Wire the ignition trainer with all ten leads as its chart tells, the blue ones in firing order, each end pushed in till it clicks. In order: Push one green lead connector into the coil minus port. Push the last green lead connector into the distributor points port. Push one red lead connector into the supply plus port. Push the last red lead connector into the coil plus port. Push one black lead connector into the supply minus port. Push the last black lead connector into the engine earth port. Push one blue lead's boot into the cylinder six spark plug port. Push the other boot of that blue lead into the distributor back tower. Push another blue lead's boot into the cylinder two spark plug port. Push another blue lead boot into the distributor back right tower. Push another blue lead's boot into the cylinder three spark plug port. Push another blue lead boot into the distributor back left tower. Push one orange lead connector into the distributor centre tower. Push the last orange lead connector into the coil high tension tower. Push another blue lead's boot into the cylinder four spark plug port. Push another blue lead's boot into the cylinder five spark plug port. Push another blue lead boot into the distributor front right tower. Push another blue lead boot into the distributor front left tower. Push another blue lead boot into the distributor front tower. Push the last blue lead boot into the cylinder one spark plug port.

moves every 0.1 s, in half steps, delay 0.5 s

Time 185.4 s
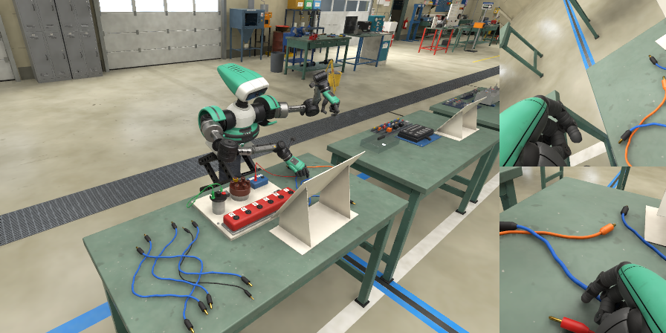C529 R583727639535588532567500426041t515509624i515585626m506543575r490540566l479539560e478672596 L617650673499600501427499568016t518475606i517432608m506456574r490460566l479461560e606663748

hold
hold
hold
hold
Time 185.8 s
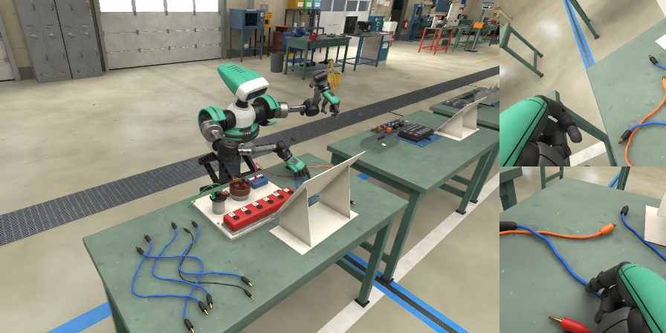C529 R583727639535588532567500426068t515490624i515603624m506543575r490540566l479539560e478672596 L617650674499600501427499568016t518475606i517432608m506456574r490460566l479461560e606663748

Rt500508501i500496501
Rt500513501i500491501
Rt500514500i500488501
Rt500512495i500486496
Rt500511488i500487490
Rt501512484i501486484
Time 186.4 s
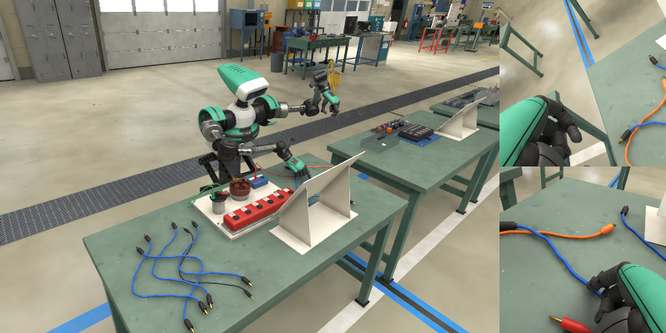C529 R583727639535588532567500426071t515488623i515604624m506543575r490540566l479539560e478672596 L617650674499600501427499568016t518475606i517432608m506456574r490460566l479461560e606663748

Rt501509487i501489487
Rt501511493i501490493
R500498500t501510497i501490497
Rt501511499i501494499
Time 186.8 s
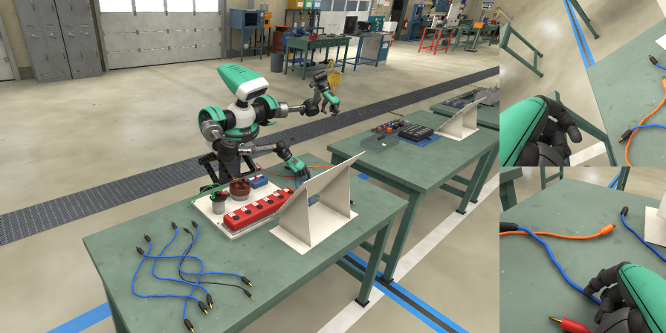C529 R583727639535588532567500426045t515506622i515589623m506543575r490540566l479539560e478672596 L617650673499600501427499568016t518475606i517432608m506456574r490460566l479461560e606663748

Ri501495500
Rt500499500i500499500
Rt500497499i501496498m500500498r500500499l500500498
Rt500497500i500497500m500500499r500501500l501500500
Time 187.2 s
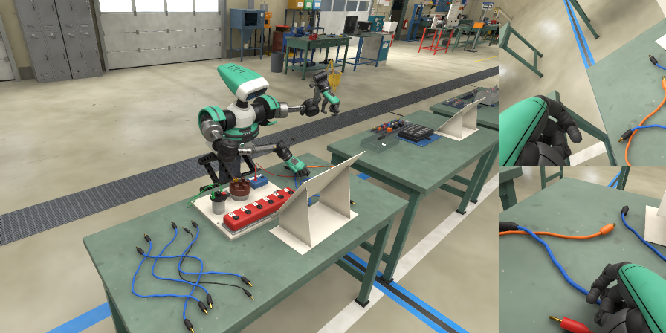C529 R583727639535588532567500426024t516519607i516574608m506543575r490540566l479539560e478672596 L617650674499600501427499568016t518475606i517432608m506456574r490460566l479461560e606663748

Rt500503500r500500501
Rt500501500m500500501r500500501
Rt500507498i501494498m500500499r500500498l500500498
Rt500502500i500500499m500500501r500500499l499500500
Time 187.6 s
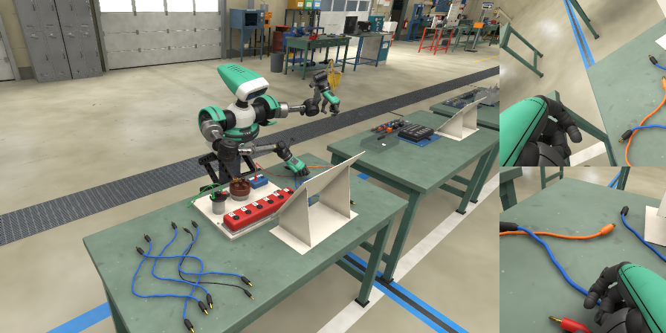C529 R583727639535588532567500426015t517526606i517568608m506543575r490540566l479539560e478672596 L617650673499600501427499568016t518475606i517432608m506456574r490460566l479461560e606663748

Rt500500501i500502500
Rt500499501i499503501r500500501l500500501
Ri500501501
hold
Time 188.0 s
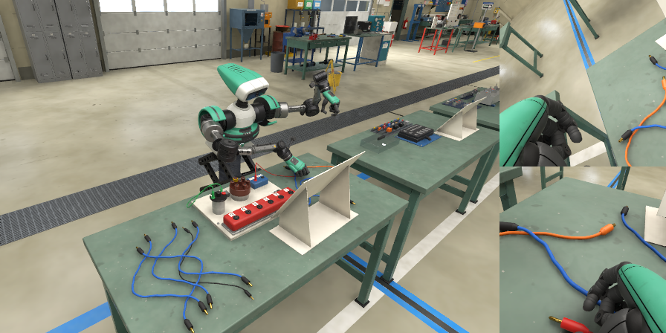C529 R583727639535588532567500426013t517526606i517565608m506543574r490540566l479539560e478672596 L617650673499600501427499568016t518475606i517432608m506456574r490460566l479461560e606663748

hold
R499500502
R500504504499504502500
R502506505499506502500
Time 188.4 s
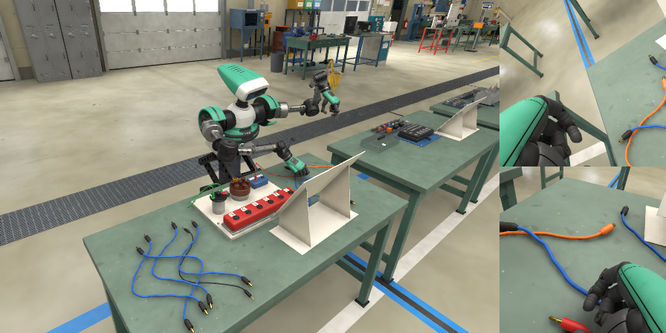C529 R583727639535588532567500426011t517529606i518566608m506543574r490540566l478539560e478672596 L617650673499600501427499568016t518475606i517432608m506456574r490460566l479461560e606663748

R504508506497508501500
R502510505497506501500
R500510504499504502500
R501510503
R500510500500502500500
R500512500
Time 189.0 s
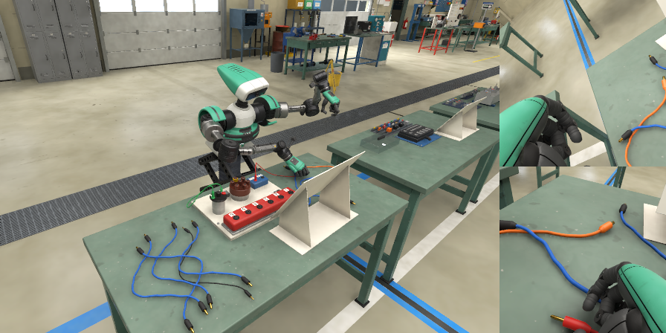C529 R584729640536588530565500424011t517529606i518566608m506543574r490540566l478539560e480673597 L617650673499600501427499568016t518475606i517432608m506456574r490460566l479461560e606663748

R500510500
R499510502
R500510500
R500498500
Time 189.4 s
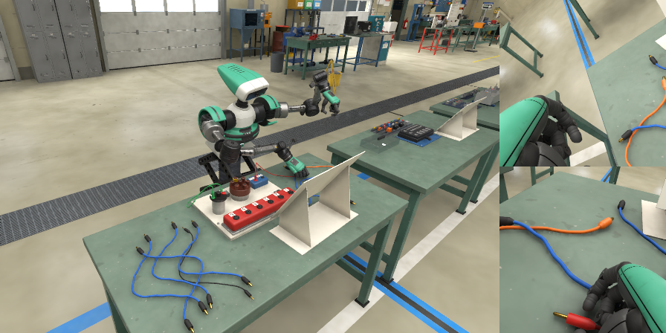C529 R584731640536589529563500422011t517529606i518566608m506543574r490540566l478539560e481674598 L617650673499600501427499568016t518475606i517432608m506456574r490460566l479461560e606663748

hold
hold
hold
hold
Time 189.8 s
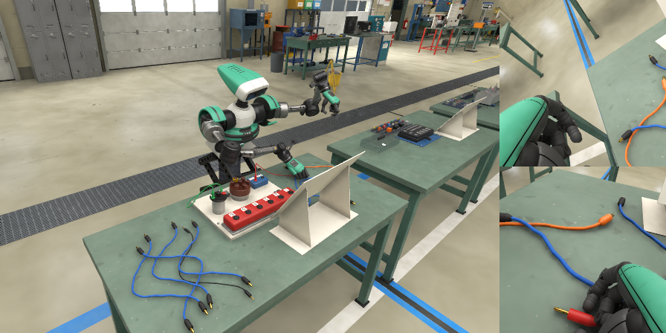C529 R584733641536589529563500422011t517529606i518566608m506543574r490540566l478539560e481676598 L617650674499600500427499568016t518475606i517432608m506456574r490460566l479461560e606663748

hold
R499502502
Rt500503500i500497500
Rt500505500i500495500
